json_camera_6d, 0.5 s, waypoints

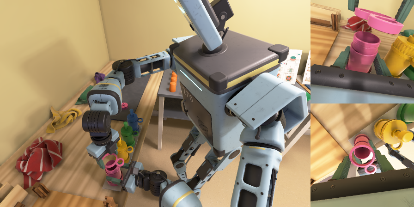R -186 221 617, -1 79 61, 51 -53 68, 63. L -182 296 671, -94 -6 35, 32 -58 75, 58. Base. Camera 718, 1 -79 -61
{"right": {"position": [-0.186, 0.221, 0.617], "rotation": [-0.862, -0.314, 0.398, 0.507, -0.527, 0.682], "gripper": 0.063}, "left": {"position": [-0.182, 0.296, 0.671], "rotation": [-0.153, -0.815, -0.559, 0.318, -0.576, 0.753], "gripper": 0.058}, "base": [0.000, 0.000, 0.000]}

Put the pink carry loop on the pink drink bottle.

{"right": {"position": [-0.183, 0.239, 0.628], "rotation": [-0.891, -0.282, 0.357, 0.455, -0.544, 0.705], "gripper": 0.055}, "left": {"position": [-0.183, 0.296, 0.671], "rotation": [-0.154, -0.815, -0.558, 0.316, -0.576, 0.754], "gripper": 0.048}, "base": [0.000, 0.000, 0.000]}
